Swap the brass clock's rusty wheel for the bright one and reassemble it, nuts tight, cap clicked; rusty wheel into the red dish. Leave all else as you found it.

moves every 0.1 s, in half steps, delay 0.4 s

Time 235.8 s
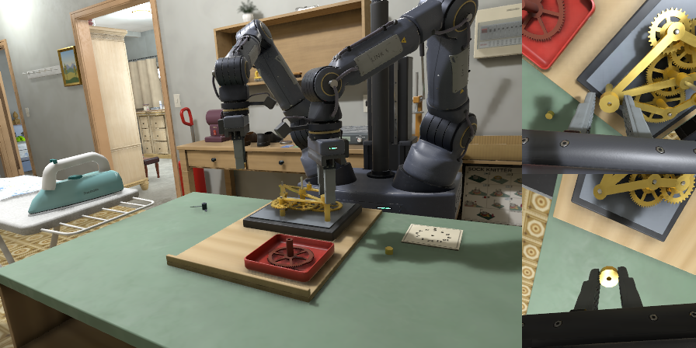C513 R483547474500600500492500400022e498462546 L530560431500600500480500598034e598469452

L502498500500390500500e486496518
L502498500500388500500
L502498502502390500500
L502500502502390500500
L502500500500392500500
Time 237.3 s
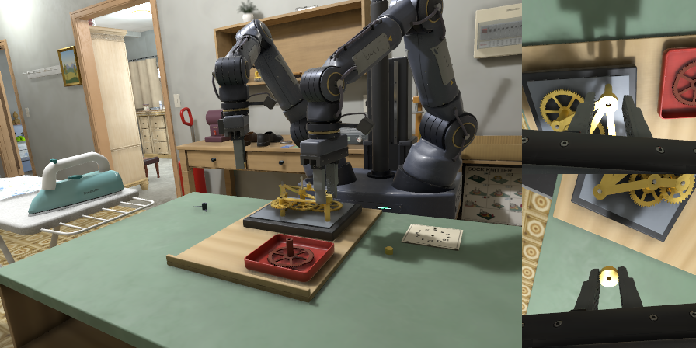C513 R483547474500600500492500400022e498462546 L529560431500600500435500424034e589465467

L502500502500514500500
L502500502500552500500
L502500502500590500500
L502500502500606500500
L502500502500608502500
L502500502500608502500
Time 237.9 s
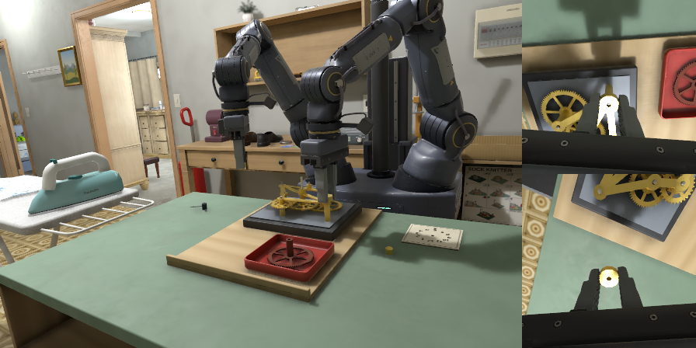C513 R483547474500600500492500400022e498462546 L530560431500600500432500426022e589465466

L502500502500608502500
L502500502500612500500
L504500502500608500500
L504500502500610502500
L504500502500610500500
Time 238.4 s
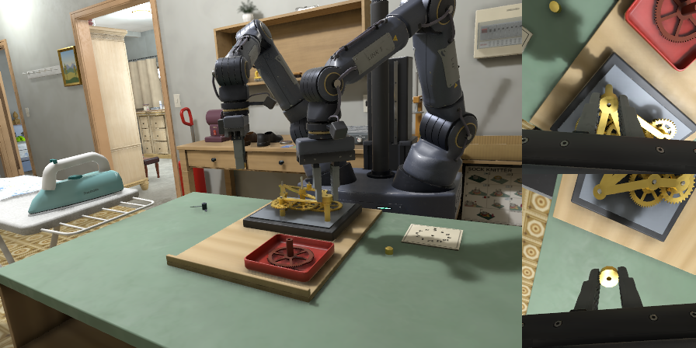C513 R483547474500600500492500400022e498462546 L529560431500600500400500504022e593466460

L504500500500608500500
L504498500500604500500
L504498500500588500500
L504498500500572500500
L504498500500564500500
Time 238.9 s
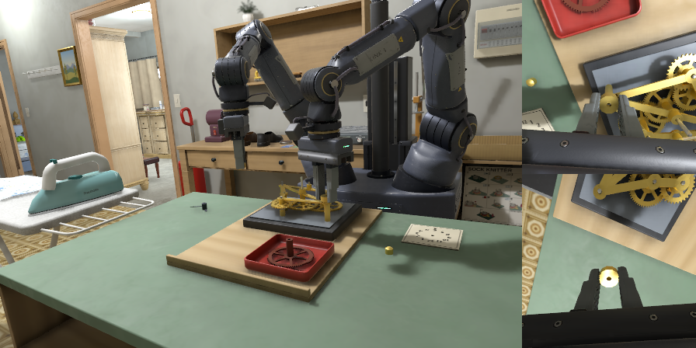C513 R483547474500600500492500400022e498462546 L529560431500600500448500585022e597468454

L504498500500556500500
L504498500500534500500
hold
hold
L504498500500518500500
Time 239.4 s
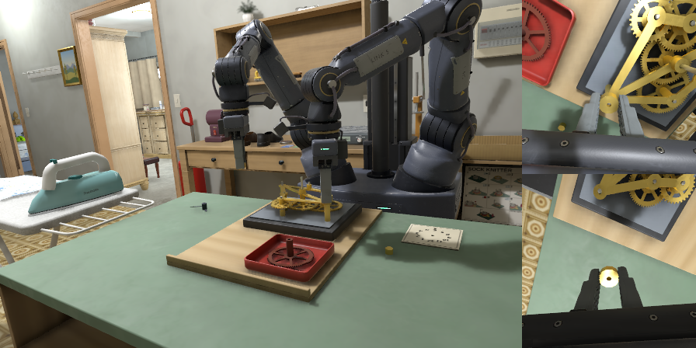C513 R483547474500600500492500400022e498462546 L529560431500600500520500598022e600470449

L504498500500532500516
L504498500500526500500
hold
hold
L502500500
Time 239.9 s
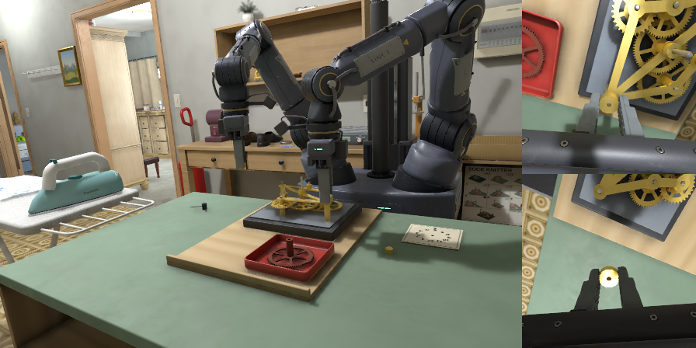C513 R483547474500600500492500400022e498462546 L529560431500600500538500593022e600471447

hold
R506498501 L502498500
R522498501 L502492500
R544496499 L502486502
R569494498 L502476502
R583496498 L502468502500498500540
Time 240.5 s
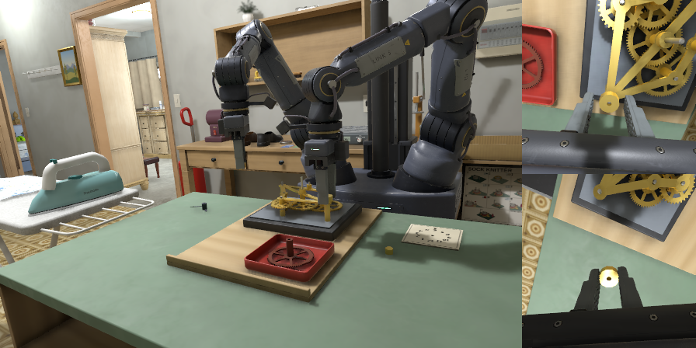C513 R483547474500600500492500400022e498462546 L530560431500600500548500588038e601471447

R589504499 L506460499500486500540
R583514498 L514460498500472500540
R561526499 L531464494500462500540
R536536500 L549472492500460500540
R516534502 L562488487500462500540
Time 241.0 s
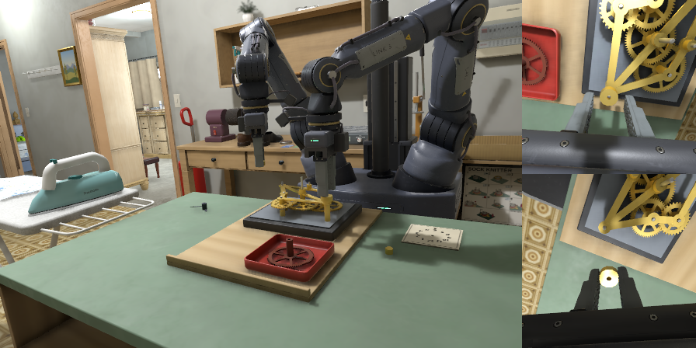C513 R495547473500600500492499400022e500460547 L530556431500600500548500588038e602470448

R508526501 L566500488500462500540
R502514500 L568510488500462500529
L566514488500462500500
L564518488500462500500
L562518487500462498500
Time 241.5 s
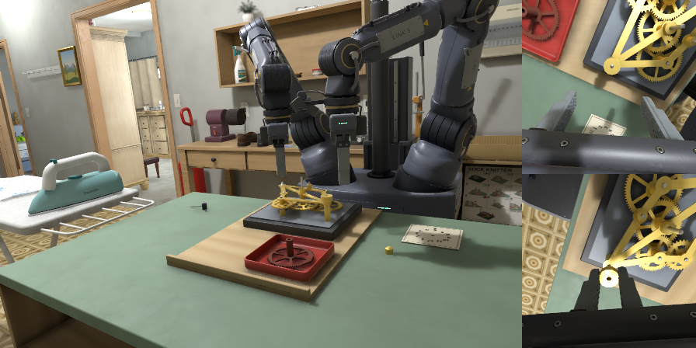C513 R508554473500600500492500400022e500460543 L540548428500600500516500599088e609465452

L562520487500462498500
L564520488500460500500
L562522489500462500500
L562526489500462500500
L556532489500462500500
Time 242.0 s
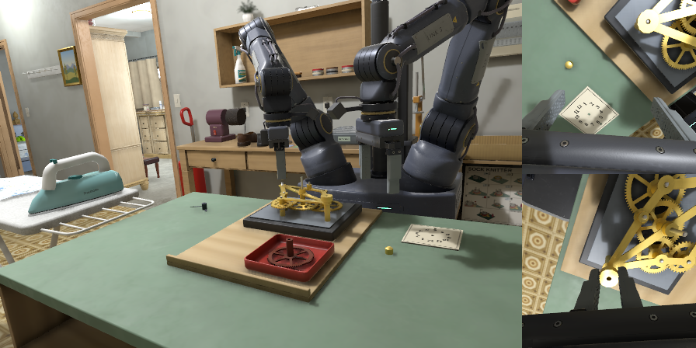C513 R508556473500600500492500400022e500461542 L556553425500600500482500598110e620462455

L554538490500460500500
L549544492500462500500
L543548493500462500500
L533552494500462498500
L521550496498462498500
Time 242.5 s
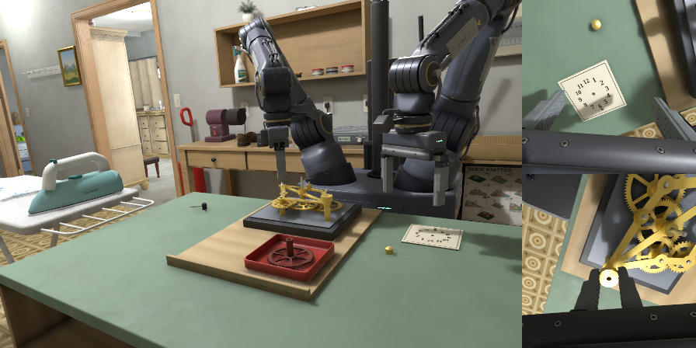C513 R509556473500600500492500400022e500461542 L570559422500600500453499588110e627460458

L512546499498462500500
L506534501500466500500
L502520502500478500500
hold
hold
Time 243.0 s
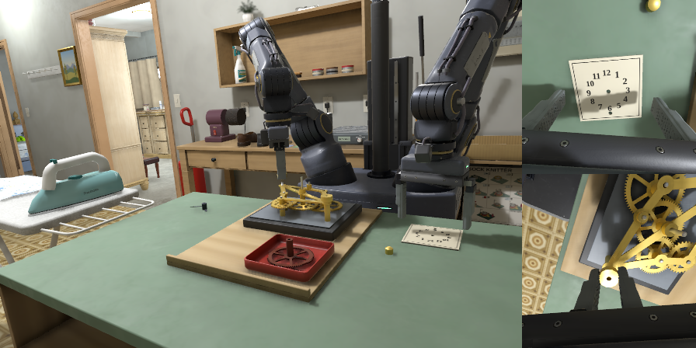C513 R509556472500600500492500400022e500461542 L579572419500600500425500567110e626462456

hold
L502498500
hold
R500498502
hold
R500500502
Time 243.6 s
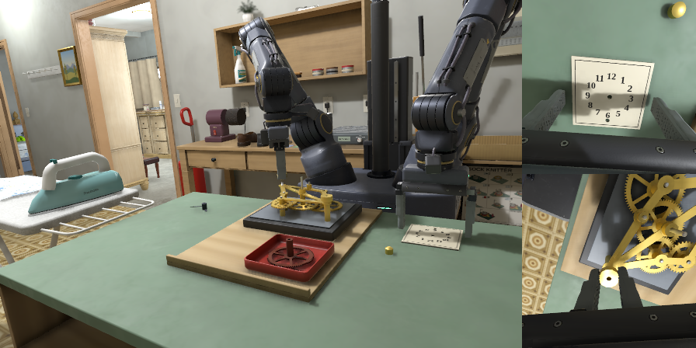C513 R509556473500600500492500400022e500461542 L580577419500600500416500554110e623462454

R500500502
hold
L500500502
R500500502 L500506502
R500504502 L500512502
R500508502 L500514502
R502510502 L500510502500498500460
R502512502 L500504502500498500460
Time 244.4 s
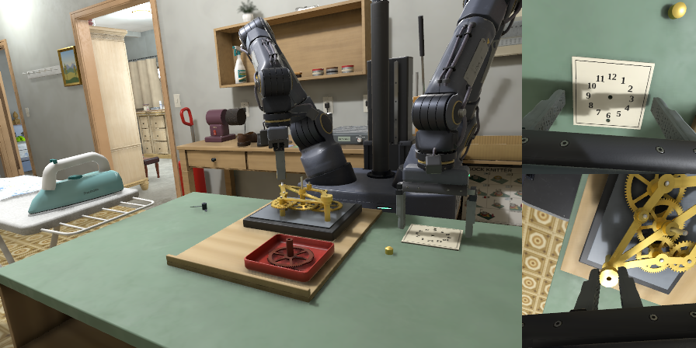C513 R508556473500600500492500400022e500461542 L580577419500600500416500554110e623462454

R500514502500508500500 L502500502500500500460
R500510502500542500500
R500504502500582500500 L502500500500500500460
R500500502500604500500 L500500500500500502490
R500500502500610500500 L500500500500500502490
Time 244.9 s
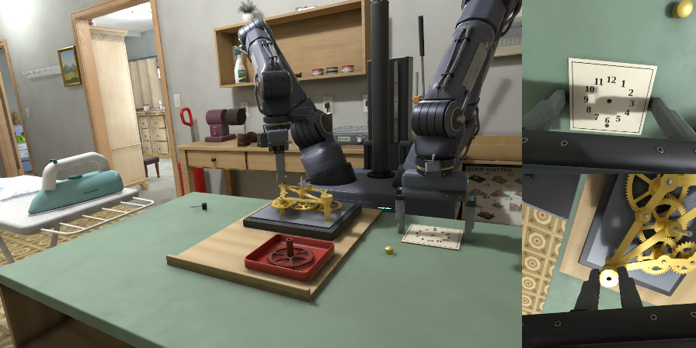C513 R508558473500600500492500400022e499461541 L580579419500600500415500553110e622463452

R500500502500610500500 L500500502500500500490
R500500502500610500500
R500500502500610500500 L500496502
R500500502500608500500 L500490502
R500500502500610500500 L500484502
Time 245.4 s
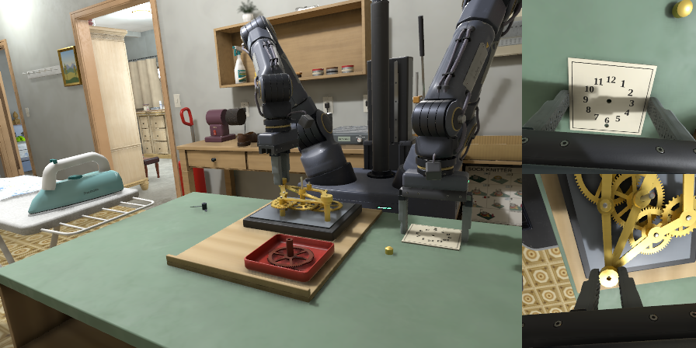C513 R508559473500600500433500426022e501460540 L580579419500600500415500553099e622463452

R500500502500608500500 L500476502
R500500502500608500500 L500460502
R500500502500610500500 L498440504
R500500502500606500500 L489424507
R500500502500608500500 L480412512
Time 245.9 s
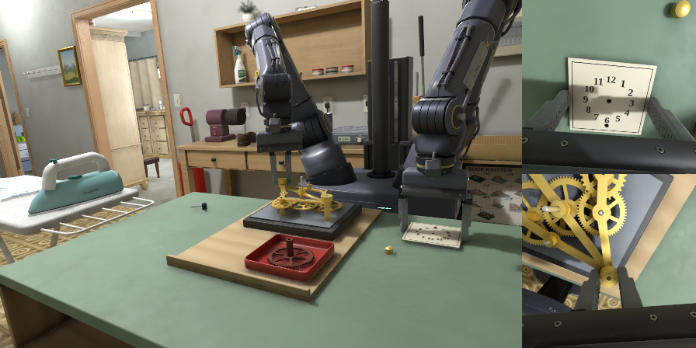C513 R508559473500600500401500513022e505459539 L580578419500600500415500553099e623463453

R500500502500608500500 L470410519
R500500502500608500500 L459414523
R498500502500608500500 L448424528
R498500502500610500500 L440430533
R498500502498608500500 L437442537
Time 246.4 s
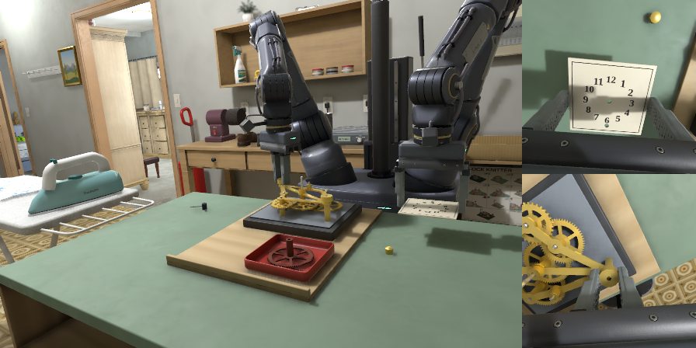C513 R508559473500600500454500589022e508458538 L578562420500600500415500553099e628459461

R500500502498606500500 L439456535
R500500502500608500500 L448482528
R500500502500602500500 L463506520
R500500502500568500500 L483514510
L495506505
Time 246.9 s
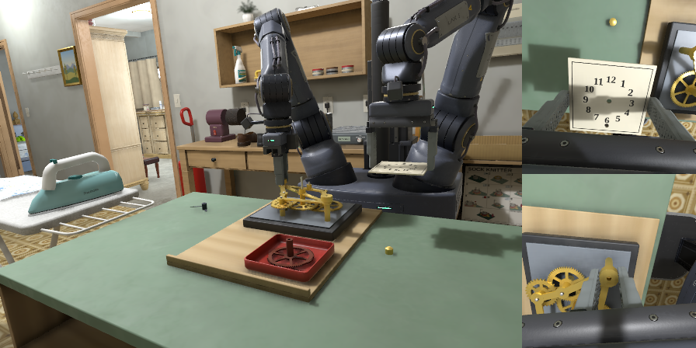C513 R508559473500600500546500589022e512456537 L565543427500600500415500553099e627457465

hold
hold
R500500502500500500512
hold
hold
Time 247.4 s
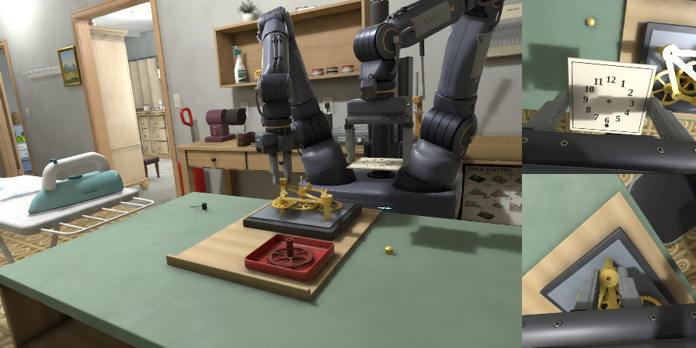C513 R508559473500600500591500541022e514456537 L557543432500600500415500553099e623458464

R500500502
R502500502500492500500
R502498502500456500500
R502496502500416500500
R500496500500394500500
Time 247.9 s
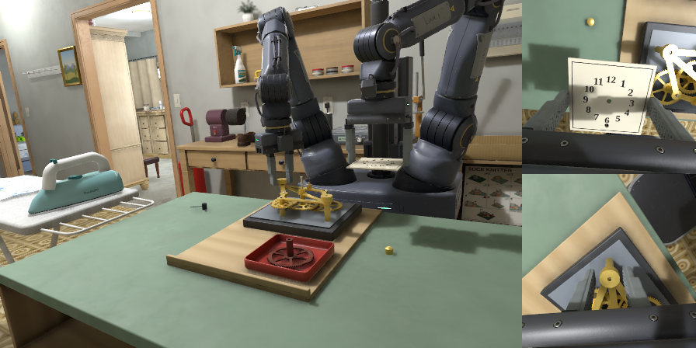C513 R508560473500600500591500541034e514456536 L557543432500600500415500553099e623458464

R500498502500388500500
R502498502500390500500
R502498502500388500500
R502498500500388500500
R502500500500390500500
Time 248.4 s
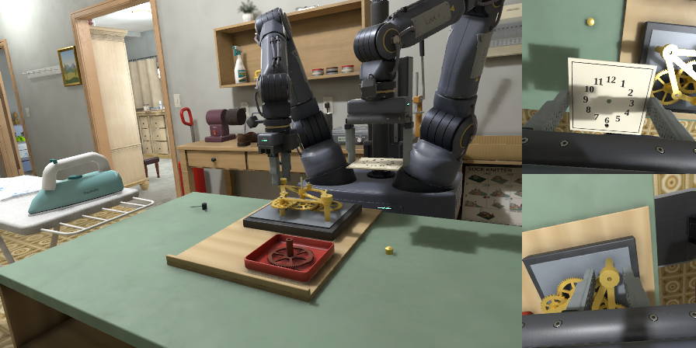C513 R508559473500600500554500584034e512456537 L557543432500600500415500553099e623458464

R502500500500388500500
R502500502500388500500
R502498502500388500500
R502498502500390500500
R500498502500388500500
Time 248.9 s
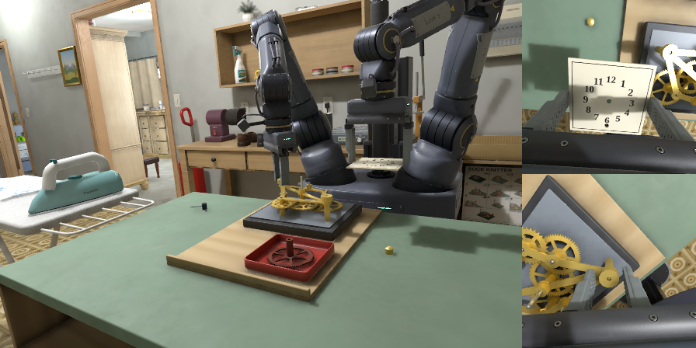C513 R508559473500600500461500592034e509457538 L557543432500600500415500553099e623458464

R500500502500388500500e479508504
R502500502500388500500
R502500502500388500500
R502498500500390500500
R500498500500388500500
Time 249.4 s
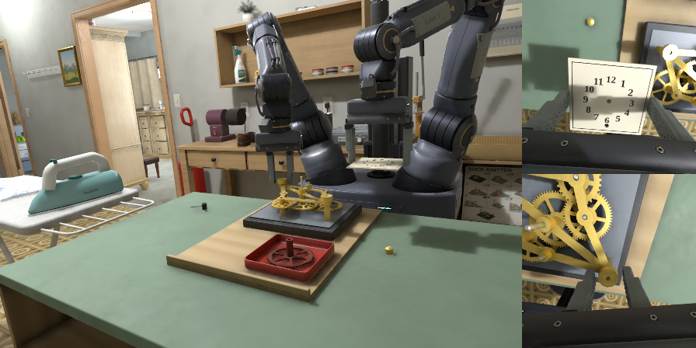C513 R508559473500600500402500518034e506458539 L557543432500600500415500553099e623458464

R500498502500390500500
R502500502500388500500
R502500502500390500500
R502498502500388500500
R500498502500390500500
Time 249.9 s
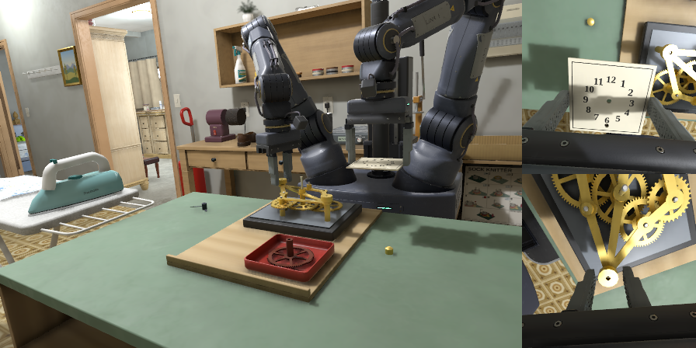C513 R508559473500600500431500428034e502460540 L557543432500600500415500553099e623458464

R500498500498388500500
R502500500498390500500
R502500502500388500500
R502500502500388502500
R502498502500396500500
